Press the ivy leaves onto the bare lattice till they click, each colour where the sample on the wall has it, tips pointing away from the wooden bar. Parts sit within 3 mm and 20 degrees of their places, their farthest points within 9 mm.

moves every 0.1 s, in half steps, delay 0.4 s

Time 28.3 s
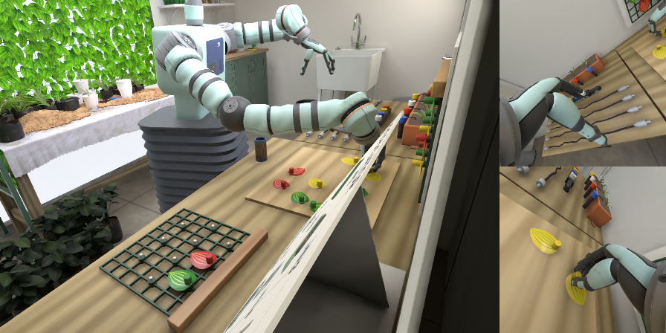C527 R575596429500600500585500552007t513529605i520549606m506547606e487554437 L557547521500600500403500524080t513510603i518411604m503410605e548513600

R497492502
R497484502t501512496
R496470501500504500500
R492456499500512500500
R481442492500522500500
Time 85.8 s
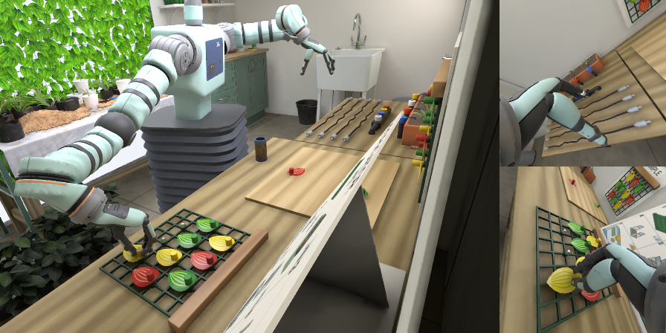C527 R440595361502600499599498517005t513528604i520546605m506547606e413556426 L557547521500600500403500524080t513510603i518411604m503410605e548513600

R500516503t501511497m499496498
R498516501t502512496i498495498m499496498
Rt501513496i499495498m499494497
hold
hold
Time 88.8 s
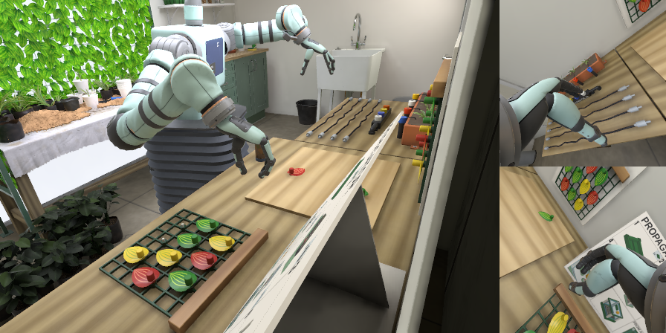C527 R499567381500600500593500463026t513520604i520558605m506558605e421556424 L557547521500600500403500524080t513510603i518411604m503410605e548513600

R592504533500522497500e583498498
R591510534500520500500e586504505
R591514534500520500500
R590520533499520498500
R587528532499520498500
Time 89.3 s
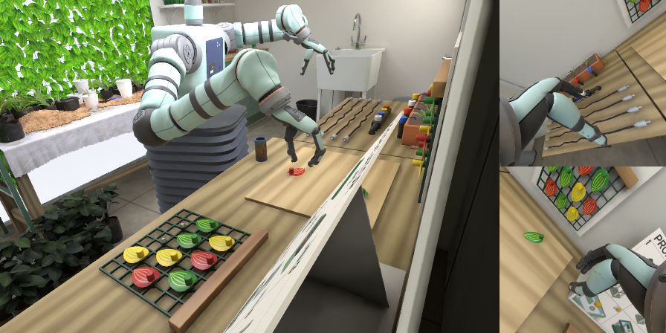C527 R525567390500600500584500445026t513520604i520558605m506558605e438554420 L557547521500600500403500524080t513510603i518411604m503410605e548513600

R578536531499522498500
R568544527499522498500
R547548520500520500500
R528544514500520500500
R513532508499518498500
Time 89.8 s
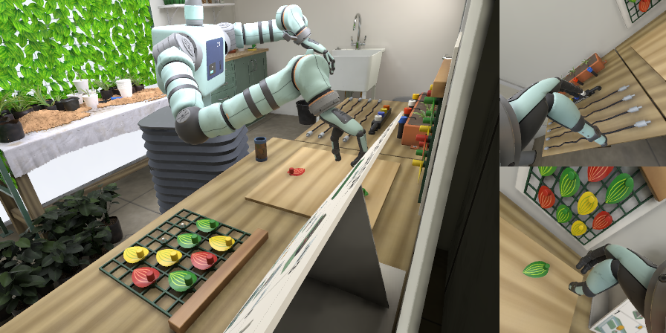C527 R550574399500600500571500430026t513520604i520558605m506558605e462555424 L557547521500600500403500524080t513510603i518411604m503410605e548513600

R502520503499514498500
R500510503
hold
hold
hold
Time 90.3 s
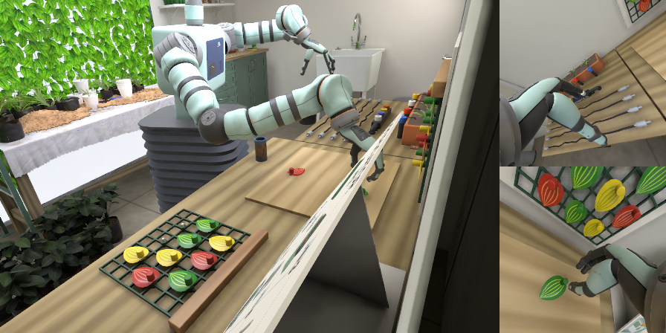C527 R560586402501600501557500418026t513520604i520558605m506558605e474559431 L557547521500600500403500524080t513510603i518411604m503410605e548513600

R497512502t500505500i500496500m500496500
R497528502
R497532502t500505500m500496500
R498528504498500501500t500504500i500496500m500496500
R498520504t500504500i500496500m500496500
R497510502t500504500m500496500
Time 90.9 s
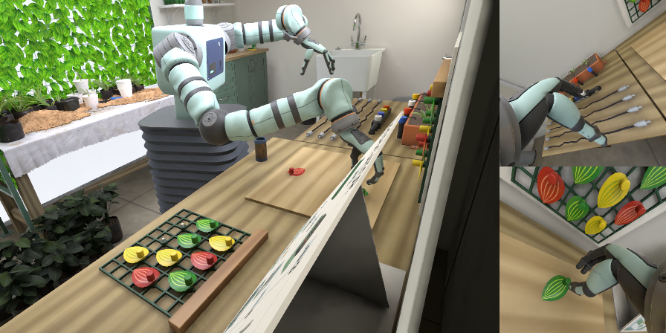C527 R560588402501600500556500417025t513521604i520558605m506558605e474561432 L557547521500600500403500524080t513510603i518411604m503410605e548513600

R498504501t500504500i500496500m500496500
Rt500504500i500496500m500495500
Rt500504500i500496500
Rt500501500i499500500m499500500
Rt500506498i499499499m500499499
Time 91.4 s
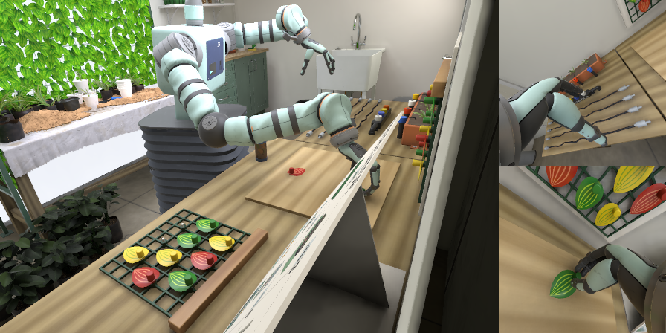C527 R560596402500600500556500417011t513527604i520551605m506551605e473563433 L557547521500600500403500524080t513510603i518411604m503410605e548513600

Rt501511496i499497498m500497498
Rt501513495i499494498m500495497
Rt501511496
R498492504m499494497
R497482502500498500500
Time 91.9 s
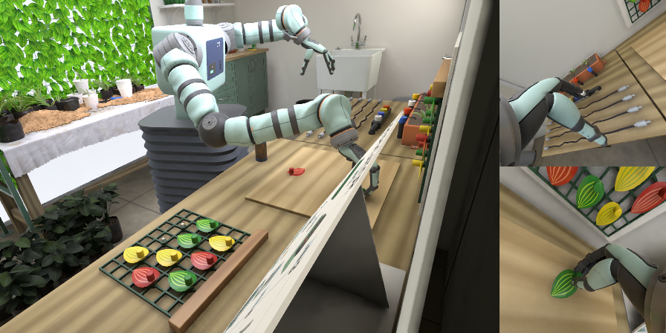C527 R560596402500600500556500417008t513529605i520549605m505549605e473563433 L557547521500600500403500524080t513510603i518411604m503410605e548513600

R494470502500494500500i499494498
R487452500500490500500
R476436495500488500500
R452428489500486500500
R428428484500486500500
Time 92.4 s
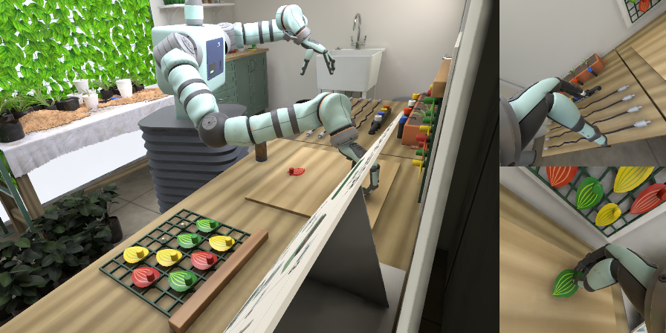C527 R560595402500600500556500417005t513532604i520549605m505549605e473563433 L557547521500600500403500524080t513510603i518411604m503410605e548513600

R412438479501486502500
R402450476501486502500
R399460476500486500500
R398468474501486502500
R395476474501486502500
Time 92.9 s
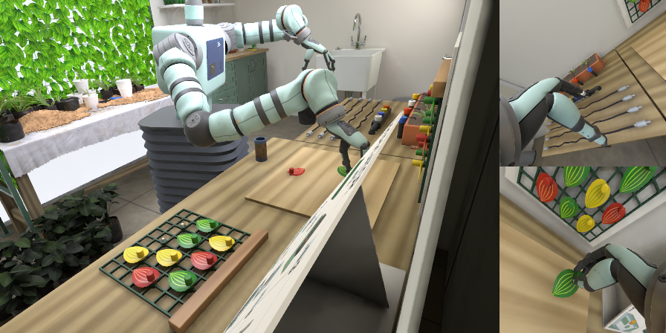C527 R550579399500600499565499424005t513532604i520549605m505549605e464559426 L557547521500600500403500524080t513510603i518411604m503410605e548513600

R395482474501486502500
R392486473501486502500e416502511
R391490472501486502500
R393496470500488500500
R392502473500488500500
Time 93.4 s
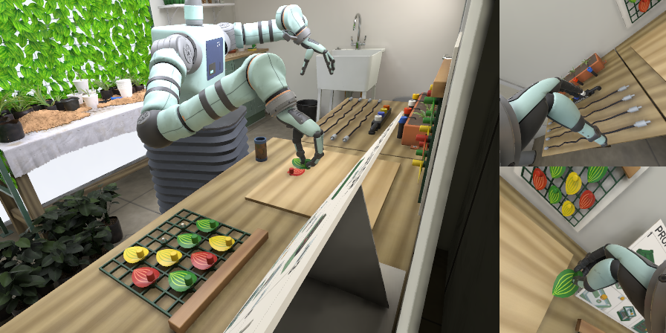C527 R522569392500600500575500434005t513532604i520549605m505549605e437555420 L557547521500600500403500524080t513510603i518411604m503410605e548513600

R392506473501486502500e442520533
R391510472501486502500
R394518472501488502500
R394524472500488503500
R397532472498486501500e470520533
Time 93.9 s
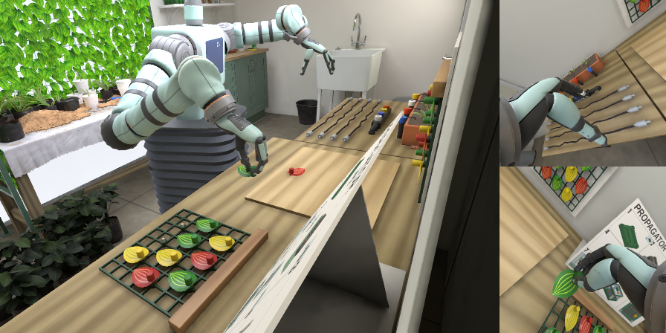C527 R493568384501600500583499445005t513532604i520549605m505549605e414557426 L557547521500600500403500524080t513510603i518411604m503410605e548513600

R402540476500486500500e480522530
R416550481501488502500e486520525
R432556483500488503500e497520520
R454554489498486501500e505520514
R474548495500486500500e510516507
